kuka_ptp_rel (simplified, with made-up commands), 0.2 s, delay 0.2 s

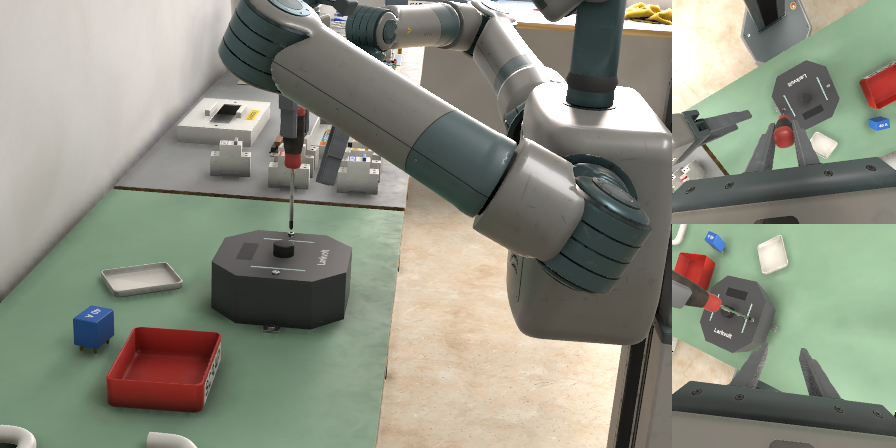R joints -40 102 58 139 -71 70 50, 419 -298 980, 22 34 -91, 18 -93 -31, 58. L joints 115 -7 -80 83 -66 99 -107, 461 -177 1095, 0 0 -100, 35 94 0, 28. Torso joints 589. Base. Camera 276 1380 1512, 7 -94 -34, -99 -9 5

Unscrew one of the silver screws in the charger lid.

L: PTP_REL {A1 0.88, A2 0.46, A3 -1.96, A4 0.62, A5 1.14, A6 -1.92, A7 -5.93}
L: GRIP(0.2)
